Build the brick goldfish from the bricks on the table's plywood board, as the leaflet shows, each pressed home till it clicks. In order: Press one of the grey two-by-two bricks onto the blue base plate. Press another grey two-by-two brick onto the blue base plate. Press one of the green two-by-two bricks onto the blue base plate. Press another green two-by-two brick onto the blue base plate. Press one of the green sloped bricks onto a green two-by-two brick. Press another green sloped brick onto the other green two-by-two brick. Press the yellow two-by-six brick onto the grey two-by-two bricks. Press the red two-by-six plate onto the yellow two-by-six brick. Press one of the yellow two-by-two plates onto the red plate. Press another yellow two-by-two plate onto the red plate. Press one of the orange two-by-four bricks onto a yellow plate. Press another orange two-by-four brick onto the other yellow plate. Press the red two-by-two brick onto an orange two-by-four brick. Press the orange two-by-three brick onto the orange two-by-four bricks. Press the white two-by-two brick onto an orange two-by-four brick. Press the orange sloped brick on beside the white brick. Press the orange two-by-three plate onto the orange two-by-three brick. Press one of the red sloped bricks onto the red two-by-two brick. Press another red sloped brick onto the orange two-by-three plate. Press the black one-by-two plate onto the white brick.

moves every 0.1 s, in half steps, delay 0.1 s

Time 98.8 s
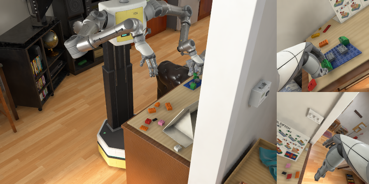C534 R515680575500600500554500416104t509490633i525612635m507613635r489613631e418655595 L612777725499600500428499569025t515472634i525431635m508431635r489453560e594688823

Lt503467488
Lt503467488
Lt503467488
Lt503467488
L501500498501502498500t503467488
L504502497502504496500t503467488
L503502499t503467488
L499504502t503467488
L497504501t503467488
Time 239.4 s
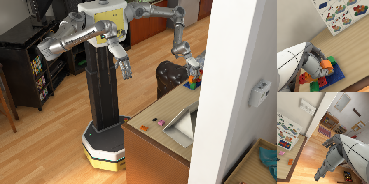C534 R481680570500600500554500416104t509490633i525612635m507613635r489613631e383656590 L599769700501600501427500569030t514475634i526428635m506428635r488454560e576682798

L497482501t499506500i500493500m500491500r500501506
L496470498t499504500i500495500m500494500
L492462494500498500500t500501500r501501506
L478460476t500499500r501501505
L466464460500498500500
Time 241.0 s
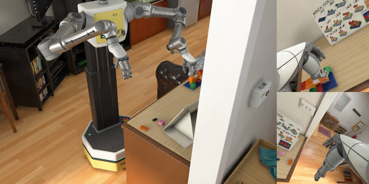C534 R481680570500600500554500416104t509490633i525612635m507613635r489613631e383656590 L590754688501600500426501567044t514480634i526419636m506421635r489457571e579681791

Lt496524500i494478500m500530458
Lt497523498i494479497m501520454
Li494488497m501507472
Lm501501489
Lm500500497
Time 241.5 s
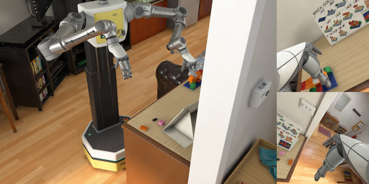C534 R481680570500600500554500416104t509490633i525612635m507613635r489613631e383656590 L590754688501600500426501567072t509509633i517388635m506453583r489457571e579681791

Lm500500498
R497502501 L497502501
R497514501e503516499 L497514501e501518494
R496530503e503532499 L497530501e500534496
R497542501e502542501 L497542501e500546496
R497546501e503544499 L497544501e500550496
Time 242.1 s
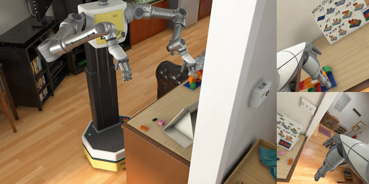C534 R481683571500600500554500416104t509490633i525612635m507613635r489613631e383659590 L589758688501600500426500567073t509510633i516388634m507453580r489457571e579684791

R497544501e503546499 L499542502e500548496
R496538503e503544499 L499538502e502544496
R496540503e503544499 L497540501e502546496
R496544500e503546499 L497542501e500548496
R497536501e503540499 L497536501e502542496
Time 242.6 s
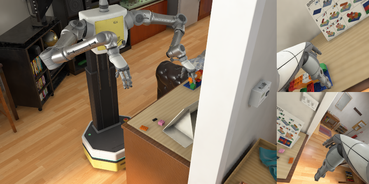C534 R481696571500600500554500416104t509490633i525612635m507613635r489613631e383671590 L590770688501600500426501567073t509510633i516388634m507453580r489457571e579696791

R497534501e504540500 L497534501e502540496
R497530501e504538500 L499528502e504536497
R497516501e504526497 L499514502
hold
hold
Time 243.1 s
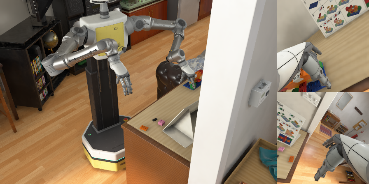C534 R481705570500600500554500416104t509490633i525612635m507613635r489613631e383680590 L590779688501600500426501567073t509510633i516388634m507453580r489457571e579705791

hold
hold
L496500500t500498500
L494500495t501494501i500504501
L488498488t501491500i500507501
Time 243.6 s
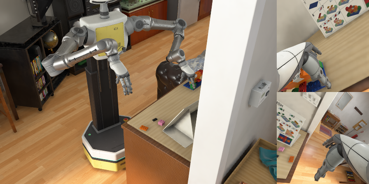C534 R481705570500600500554500416104t509490633i525612635m507613635r489613631e384680590 L589778688501600500426501567073t509509633i516388634m507453580r489457571e579705791

L480494477500498500500t501490500i500509501
L471492464t502490500i500509500
L459492450500496500500t502490498i500510500
L450490437500496500500t502490495i500510497
L439488423500496500500t502490491i500510493e503562409
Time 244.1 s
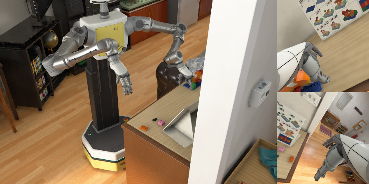C534 R481704571500600500554500416104t509490633i525612635m507613635r489613631e384680590 L583778680501600500424500566050t511494633i516402635m507453580r489457571e580714784

L433486413500494500500t502493493i500510490e499564389
L426486408500494500500t501496495i500504495e490564376
L424486404500494500500t501497497i500504495e482560370
L424486402500494500500t500498500i500502500e475550366
L423486402500496500500t500492502i501510498m500500498r500500498e466540365
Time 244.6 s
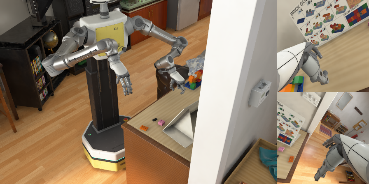C534 R481705570500600500554500416104t509490633i525612635m507613635r489613631e384680590 L567775659500600500421500562033t514483624i516415626m507453580r489457571e578730755

L424484402500496500500t500501500i500501499m500500499r500500501e459530366
L424484404500494500500t499499500i500501499r500500501e453520370
L424486404500494500500t500502497i500496499m500500501e447512373
L424486404498494499500t500501498e442506380
L424484404498494499500e437498384
